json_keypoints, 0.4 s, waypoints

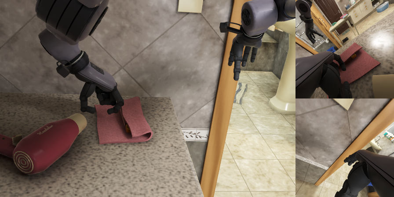R 620 57 106, 0 0 -100, 100 0 0, 96, tips 15 -12 123, 26 105 124, 5 106 125, -16 106 122, -40 102 103. L 376 409 28, 0 -1 -100, -33 94 -1, 17, tips 15 -24 109, 23 -69 110, 5 -43 74, -11 -40 66, -27 -37 59. Camera -462 206 506, 89 9 -44, 14 -99 8
{"right": {"points": [620.1, 56.7, 226.2, 562.1, 56.7, 106.3, 678.1, 56.7, 106.2], "thumb": [15.0, -12.0, 123.1], "index": [25.9, 105.4, 124.4], "middle": [5.0, 106.3, 125.3], "ring": [-16.1, 106.2, 121.7], "little": [-39.7, 102.0, 103.2]}, "left": {"points": [375.9, 410.6, 147.8, 369.5, 426.6, 27.7, 381.7, 391.6, 28.0], "thumb": [15.4, -23.9, 108.7], "index": [22.9, -68.6, 109.6], "middle": [5.0, -43.3, 73.9], "ring": [-11.3, -40.1, 66.2], "little": [-27.0, -37.3, 59.5]}}

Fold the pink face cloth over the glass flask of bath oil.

{"right": {"points": [620.2, 57.0, 226.3, 562.2, 57.0, 106.3, 678.2, 57.0, 106.3]}, "left": {"points": [374.8, 415.6, 119.1, 371.0, 423.9, -2.0, 383.2, 389.0, 0.9], "thumb": [15.5, -24.0, 108.7], "index": [23.0, -68.5, 109.7], "middle": [5.0, -43.1, 73.7], "ring": [-11.7, -40.2, 65.7], "little": [-27.1, -37.5, 59.2]}}
